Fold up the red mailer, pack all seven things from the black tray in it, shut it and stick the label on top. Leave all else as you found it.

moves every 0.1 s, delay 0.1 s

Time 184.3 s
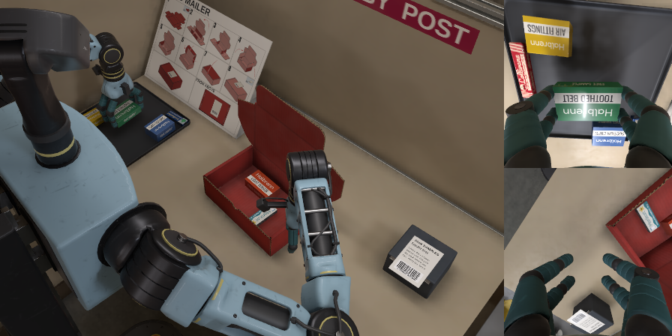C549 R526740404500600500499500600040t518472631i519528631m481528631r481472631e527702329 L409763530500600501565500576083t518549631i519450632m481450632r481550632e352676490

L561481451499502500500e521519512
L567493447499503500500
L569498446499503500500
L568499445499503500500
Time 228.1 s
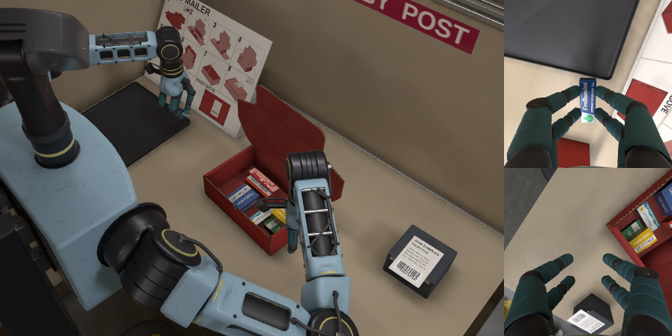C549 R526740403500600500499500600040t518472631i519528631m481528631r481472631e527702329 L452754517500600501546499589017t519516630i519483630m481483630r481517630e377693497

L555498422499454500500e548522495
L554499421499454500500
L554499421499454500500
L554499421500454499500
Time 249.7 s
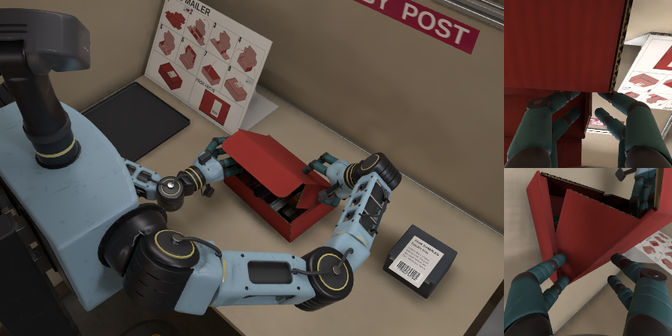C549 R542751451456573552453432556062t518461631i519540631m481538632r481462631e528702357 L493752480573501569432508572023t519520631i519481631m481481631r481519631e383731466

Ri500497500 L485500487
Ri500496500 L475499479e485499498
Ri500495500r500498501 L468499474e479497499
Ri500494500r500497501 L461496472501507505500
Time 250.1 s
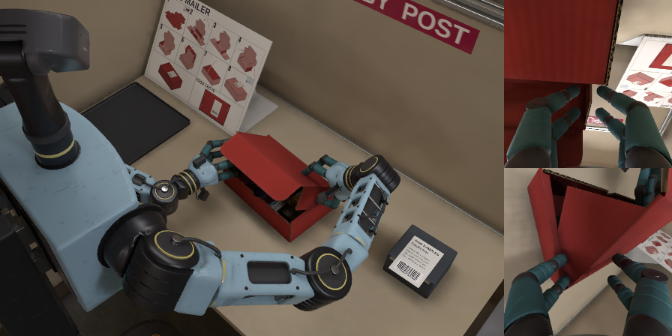C549 R542753451456574552453432557062t518463631i519541631m481538632r481464631e527702357 L488752476573501569432508573023t519520631i519481631m481481631r481519631e380731466

L460491472502513510500
Rt501497501i500493500 L470476473500512512500
Ri500492500r500496500 L487462472497506511500
Rr500496500 L511457472495500508500
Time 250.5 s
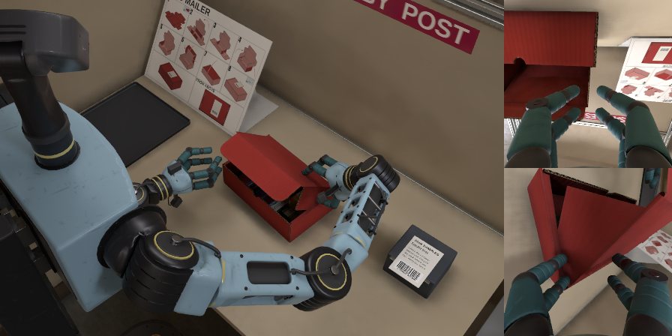C549 R542753451456574552453432557061t518463631i519541631m481538632r481464631e527702357 L475748466580508560440501580023t519520631i519481631m481481631r481519631e367725470

Ri500492500r500496500 L528461471495497507500
Rt500497500r500496500 L539466471495496506500e551530472
L543470472495495506500e561528468
Ri500492500r500495500 L547482474496497505500
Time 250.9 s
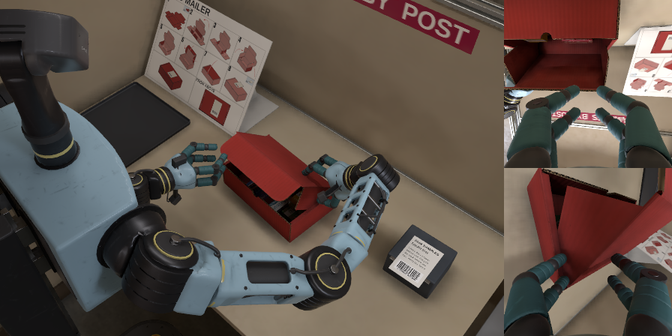C549 R542753451456574551453433557060t519463631i519540631m481538632r481463631e527702358 L482735456577519561438500578023t519520631i519481631m481481631r481519631e376731464

Rt500496500 L547494477497498504500
Ri500492499 L533501484498500502500
Ri500491499r500495500 L516501492
hold
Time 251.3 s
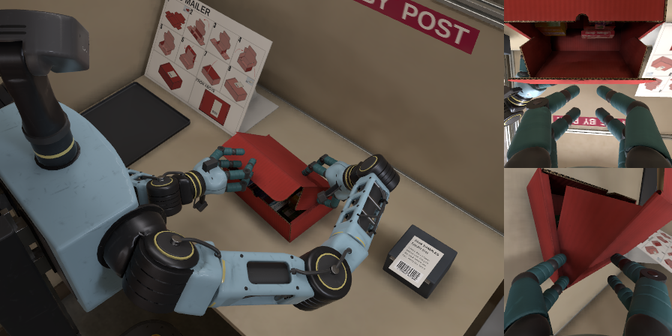C549 R542753451456574551453432557060t519463631i519539631m481538632r481463631e527702358 L496731448573525563435499576023t519520631i519481631m481481631r481519631e395737453

Rr500494500
Ri500492500
hold
hold
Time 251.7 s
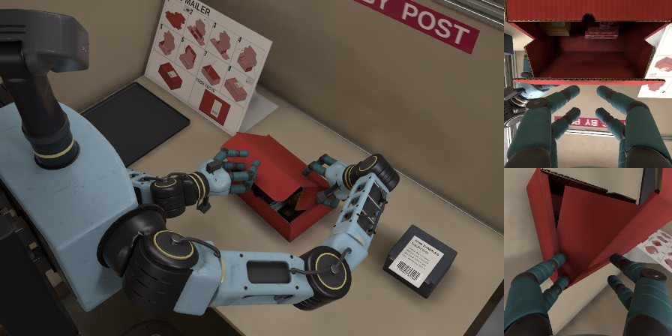C549 R542752451456574551453433557060t519462631i519538631m481538632r481462631e527702357 L499731447574526562436500576023t519520631i519481631m481481631r481519631e396737452

Rt500496501 L500501501
hold
hold
hold
R501506500499500498500r500494501 L504514502
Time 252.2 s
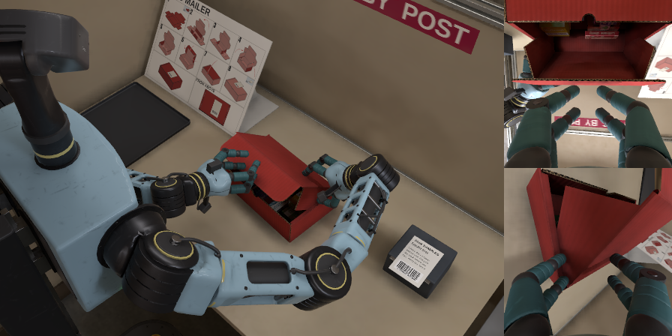C549 R542752451456574551453433557059t519462631i519538631m481538632r481462631e527702358 L499731447574526562436500577023t519520631i519481631m481481631r481519631e396737453

R502507501497499497500 L508528504500499499500
R502507502497499496500 L510534506502499498500
R502507502496500496500t499496500 L509532507504499496500
R501507502496500496500t499495500i500496500 L510527509507500493500
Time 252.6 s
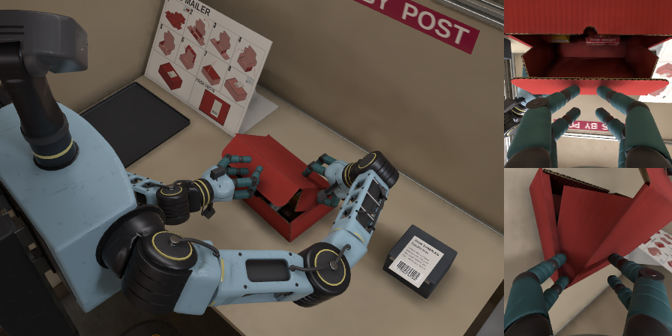C549 R542753451457576549451435558057t519462631i519536631m481538632r481462631e527701359 L500737448574525563435500576022t518520631i519481631m481481631r481519631e396737452

R501507502496500495500i500498500 L510524509509500490500t500499500
R500507502495500494500i500500501 L510521509510500488500i500499500
R500508502494501494500i500502500r500492500 L509519508510500488500
R499508502493501493500i500502500 L506516506509501490500
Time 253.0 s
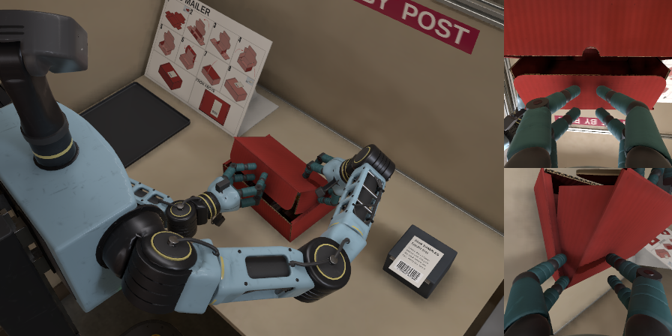C549 R542753452461581544447441561053t519463631i519532631m481538632r481463631e528700361 L504747451575510565434500575021t518519631i519482631m481481631r481519631e397737453

R499509502492500492500t499494500i500503500 L503513503507501492500
R499509502490500491500i500502500 L499511500505501495500
R499510502489500490500i500502500 L497510498t500501500
R499510502489500489500r500491500 L495507496499500501500
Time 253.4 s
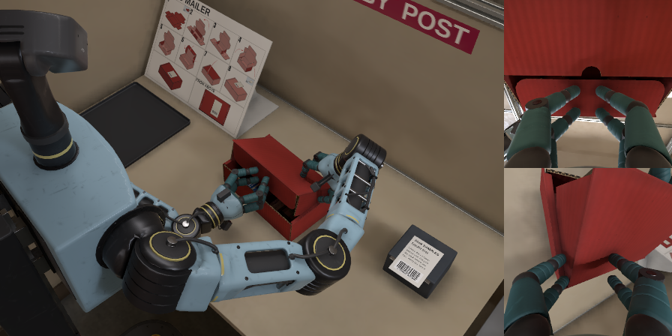C549 R542754452468588536443452567058t518463631i519537631m481538632r481463631e528698364 L505751452576495565435500576021t518518631i519481631m481481631r481519631e399737452

R498511502489500489500t500494500 L493504495497500503500
R498511502489500488500 L486499492497500503500
R498512501488501488500 L480496492498500503500t501501501
R499512501488501488500 L478493499495500506500e480498509
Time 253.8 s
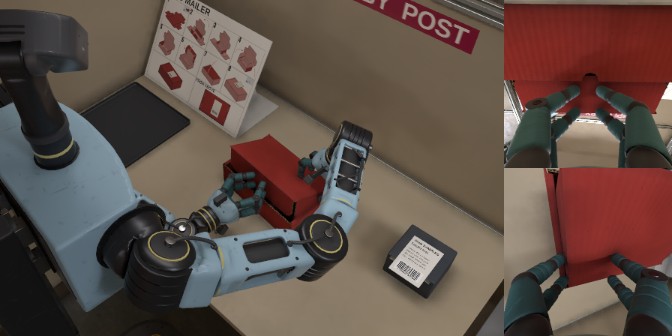C549 R541755454479595523438468572062t518461631i519539631m481538632r481462631e527695369 L503753450576498565435500576022t518519631i519481631m481481631r481519631e397737452

R499512500488501488500t500501500r500492500 L480491508492501510500
R499512500488500489500t500504500i500497501r500492500 L482490514489502513500t499500500
R499512500488500489500t500505500 L483489515488503514500
R500511499490501491500t500501500i500497501m500499500r500497501 L484489516488503514500
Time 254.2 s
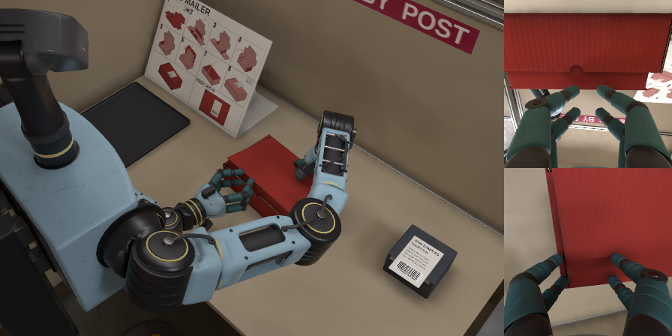C549 R541757454492599509435488575064t518459631i519539631m481538632r481462631e524693376 L495751451576511564436500577023t519520632i519481631m481481631r481519631e389736456

R501510498492501492500t500503500i500492500m500493499r500506500 L484489516489503514500
R502509498494501494500t500505499i500489499m500489498r500512499 L485489515489502514500
R502508498496501496500t500501500i500501500m500501500r500499500 L485490514489502514500
Rm500501501r500496500 L490493509492501510500
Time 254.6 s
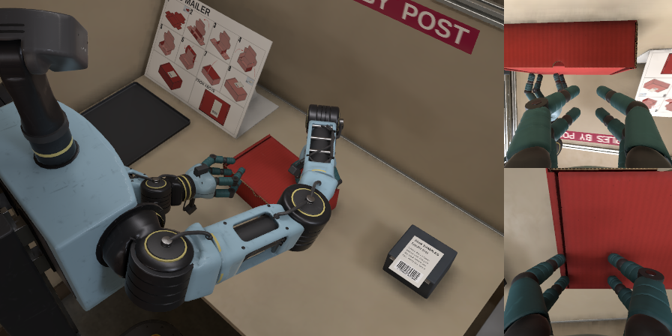C549 R540759455501600499434502575056t518462631i519533631m481537630r481466631e521692382 L489748457575534557439500579023t518519631i519481631m481481631r481519631e382733463

Ri500507500
Ri500507500
Ri500507500 L501500500500500500500
Rm500500502
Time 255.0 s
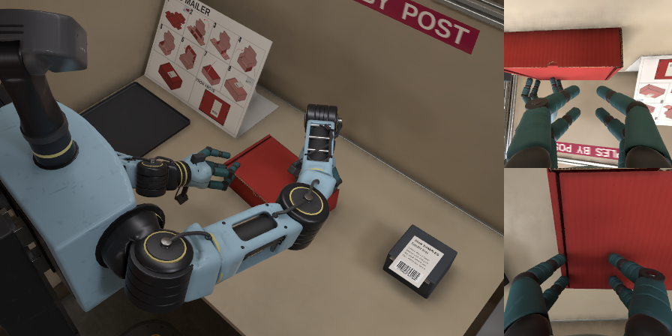C549 R540759454502600498434503575059t518462631i519537631m481539630r481462631e521692382 L487746459572544554440500580023t518519631i519481631m481481631r481519631e380731465

hold
R502506498 L500499500
R502501497i500498500 L501494500
R502493497m500500502e502493501 L500486500
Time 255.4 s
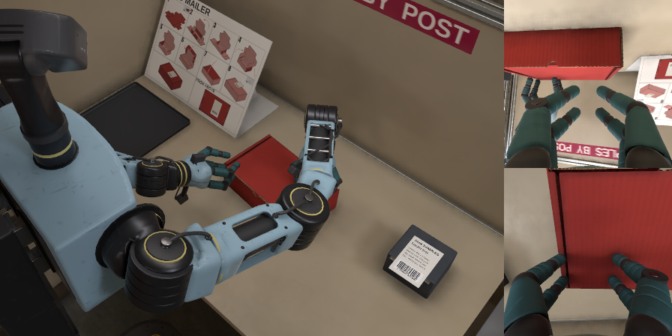C549 R540758454502600499434503575063t518462631i519541631m481538631r481462631e521692382 L486746459572544554440500580023t518519631i519481631m481481631r481519631e380731465

R501479495 L498473500
R500466491500504499500i500498500 L495465500499500501500t501499500
R502460479508522499500m500499499 L498473505490498505500t501495499i500506499m500506499r500495499
R507463465517541499500t500503500i500496500m500497499r500503500 L504488511480496510500t500496500i500504500m500504500r500496500
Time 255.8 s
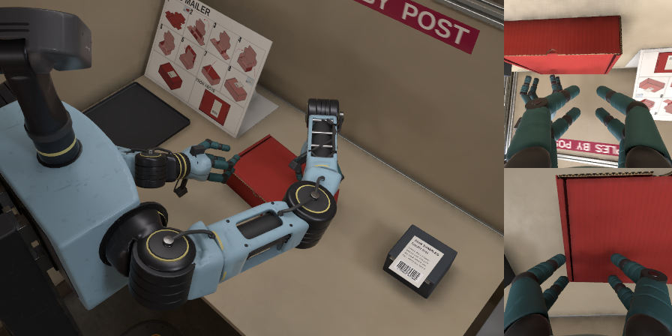C549 R541753454503600497435504576061t518462631i519539631m481539632r481462631e524689380 L486739460572545553440500580022t518519631i519481631m481481631r481519631e381731466

R516475447523549499500m500497499 L509499515473495514500t500497499i500504499m500504499r500496499
R522487433526547500500t500503500i500495500m500496499r500506500e521504393 L511503516471495515500t500498500i500503500m500502500r500497500
R525494425527543500500t500504499i500496500m500496499e508498389 L511503516470496516500t500497499i500503499m500503499
R524496423527541500500i500496500m500496500r500504500 L510504517470496516500t500495498i500507497m500508497r500494498
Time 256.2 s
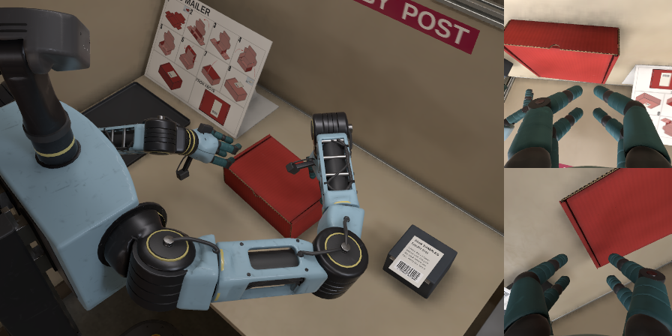C549 R545743438509598519480483597055t518464631i519536631m481536631r481465631e534689352 L488737465561568541435513575014t519515631i519485630m481485631r481515630e389731467

R523496424526541499500t500507499i500490499m500490499r500509499 L509504517470496515500t499500500i500500501m500500501r500501500
R523497425526541499500t500505500i500495500m500495500r500505500 L509504518470495515500t500498499i500504499m500503499r500496499
R523498427527540498500t500504501i500495500m500495500r500504500 L509505519470495515500t500499502i500500502m500500502r500499502
R522500432527536497500t500504501i500496501m500496501r500504501 L509505518470496515500t500498501i500502501m500502501e535484510
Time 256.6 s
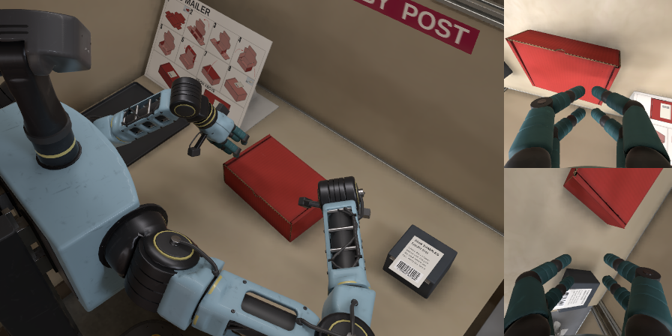C549 R554741412527587541527453584042t518471630i519528631m481528631r481472630e528685314 L492739470544589514428526564008t518513630i519488630m481489630r481513630e402730467

R514508454525524493500t500504500i500496500m500496500 L508504515474496513500t500498501i500502501m500502501r500498501e527480516
R506518478523511488500t500505500i500496500m500495500r500504500 L506503513479497511500t500495500i500504500m500504500r500496500e519479520
R500525495521503484500t500502499 L505503513482497509500i500504500m500504500r500495500e514479520
R496523500517499486500t500505499i500492498m500492498r500508498 L503503510486497507500t500495500i500504500m500504500r500495500e510483515
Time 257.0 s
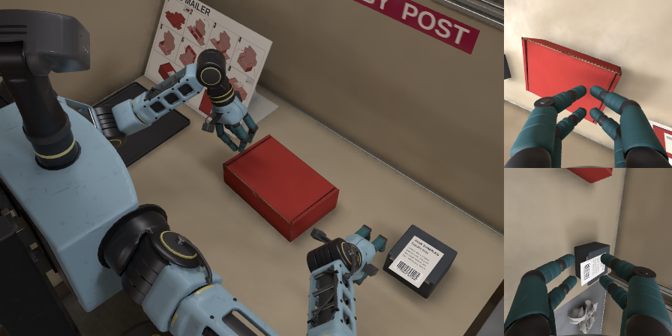C549 R562743394549569553546428551033t518475631i519525631m481524631r481476631e517675297 L495741475527595485420531551002t518509631i519491631m481491631r481510631e413724471

R494514501511498492500t500501500i500498500m500498500r500503500 L501501506t500499500i500501500m500501500r500499500e505490509
Rt500504500i500494499m500494499r500507499 Lt500496498i500506497m500506497r500494497
Rt501500500i500499500m500499500r500501500 Li500506498m500506498r500495498
Rt500500501i500502501m500503501r500497501 Lr500495498
